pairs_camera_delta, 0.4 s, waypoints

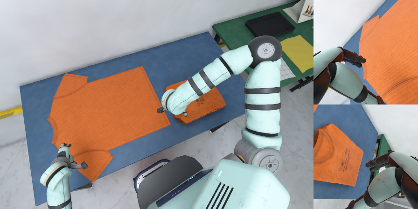R 136 2 755, 40 53 75, 17 -85 51, 81, tips 13 -10 103, 18 89 104, 3 90 105. L -380 228 742, -6 41 91, 50 80 -33, 81, tips 13 10 103, 18 -89 104, 3 -90 105. Base. Camera 1821, 6 -41 -91

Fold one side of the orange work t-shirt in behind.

R: position x=-5 y=+10 z=-10 rotation rx=+0.7 ry=+0.2 rz=-0.2 thumb thumb_x=+0 thumb_y=+0 thumb_z=+0 index index_x=+0 index_y=+0 index_z=+0 middle middle_x=+0 middle_y=+0 middle_z=+0 | L: position x=-4 y=+11 z=-5 rotation rx=+0.7 ry=+0.3 rz=-0.1 | base forward=-56 left=+74 turn_left=-5.0
